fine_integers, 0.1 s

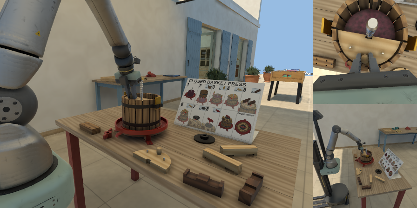R 522 140 204, 30 8 -95, 26 -96 0, 19. Base. Camera -27 -483 361, 74 63 -23, 65 -76 1
52202,14032,20371,-30338,-4073,-4795,1862,0,0,0

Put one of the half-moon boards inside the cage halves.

52200,14031,19971,-30333,-4065,-4819,0,0,-1,0
